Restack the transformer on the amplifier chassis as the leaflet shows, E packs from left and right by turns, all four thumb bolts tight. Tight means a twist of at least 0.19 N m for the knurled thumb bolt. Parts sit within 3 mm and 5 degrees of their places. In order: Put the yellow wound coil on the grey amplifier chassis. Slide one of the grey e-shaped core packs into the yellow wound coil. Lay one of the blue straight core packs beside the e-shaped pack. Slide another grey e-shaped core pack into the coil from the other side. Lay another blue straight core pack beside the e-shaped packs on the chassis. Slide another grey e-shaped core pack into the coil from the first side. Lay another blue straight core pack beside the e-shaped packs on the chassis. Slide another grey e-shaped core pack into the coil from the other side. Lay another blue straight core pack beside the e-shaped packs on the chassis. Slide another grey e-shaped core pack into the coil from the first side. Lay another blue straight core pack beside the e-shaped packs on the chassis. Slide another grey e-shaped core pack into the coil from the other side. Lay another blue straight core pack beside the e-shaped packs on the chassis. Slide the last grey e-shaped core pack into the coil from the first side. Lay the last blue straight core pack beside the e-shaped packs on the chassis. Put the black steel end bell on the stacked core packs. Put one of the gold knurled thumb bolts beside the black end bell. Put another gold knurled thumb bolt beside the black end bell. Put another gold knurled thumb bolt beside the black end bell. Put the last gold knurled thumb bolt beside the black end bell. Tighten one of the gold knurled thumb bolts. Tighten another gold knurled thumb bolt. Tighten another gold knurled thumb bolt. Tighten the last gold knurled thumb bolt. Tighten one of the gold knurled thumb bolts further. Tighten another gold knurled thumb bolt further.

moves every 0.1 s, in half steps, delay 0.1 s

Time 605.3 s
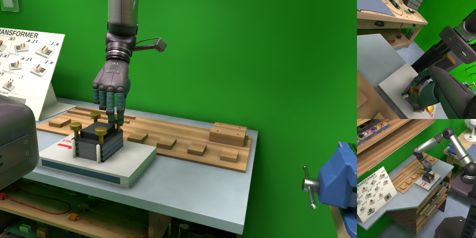C520 R467564418500600501494501400019t515529626i524562626m506563627r490540566l479539560e477458378

Rt503531486i498490494m500489492
R499500496498506499500i498488495m500487494r500500497
R499498496498514499500t503530487i498487495m500487494r500500497l501500497
R499498496498526499500
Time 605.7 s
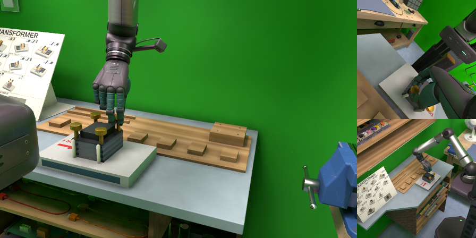C520 R467564418500600501494501400017t515532624i524563624m506563625r490540563l479539557e477458378

R499498496500538500500r500500497
R499498496500546500500m499486494r500500497l500500498
R499498496499548502500
R499498496499550502500
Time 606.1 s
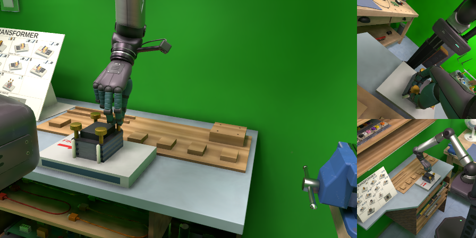C520 R467564418501600500474500403016t512532624i524562624m507564625r490540560l479539554e479459377

R497498497500550500500t509530487i498489496m499485493r500501498l500501498
R497498497500550500500
R495498496502550501500t513529487i498491496
R497498497502544501500t514529487m498483492r499501499l500501499
